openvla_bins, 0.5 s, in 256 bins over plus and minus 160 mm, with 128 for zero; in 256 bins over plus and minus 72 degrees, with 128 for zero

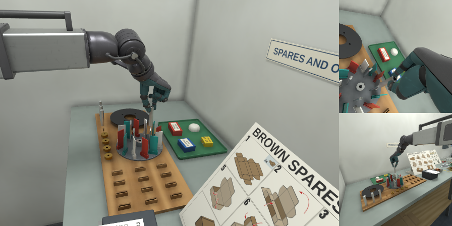R -58 -17 729, -10 90 42, 65 -26 71, 0, tips 16 38 122, 16 60 122, 7 32 70, -8 29 64, -17 31 56. Base. Camera 1335, 9 -90 -43

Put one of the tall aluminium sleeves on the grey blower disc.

127 135 132 128 128 128 0 128 128 128 128 128 128 128 128 128 128 128 128 128 128 128 128 128 128
